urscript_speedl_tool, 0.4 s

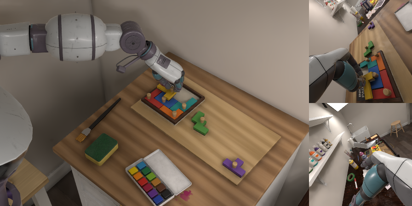R 462 800 299, 63 52 58, 58 17 -79, 119, tips 21 -14 152, 30 130 154, 6 130 155. L 51 1011 989, 16 94 28, -90 2 44, 1, tips 23 -43 153, 25 -73 155, 9 -56 78. Base. Camera 1082, -1 74 67, 100 1 0

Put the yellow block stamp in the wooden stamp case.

speedl(in_tool([0.000, 0.000, 0.000, 0.00, 0.00, 0.00]), a=5) # right
rq_move(0) # right
set_thumb([0.000, 0.000, 0.000]) # right
set_index([0.000, 0.000, 0.000]) # right
set_middle([0.000, 0.000, 0.000]) # right
speedl(in_tool([0.001, 0.001, 0.003, 0.00, 0.00, 0.00]), a=5) # left
rq_move(254) # left
set_thumb([-0.004, 0.000, 0.002]) # left
set_index([0.000, 0.000, 0.000]) # left
set_middle([0.000, 0.000, 0.000]) # left
set_base([0.000, 0.000, 0.000])
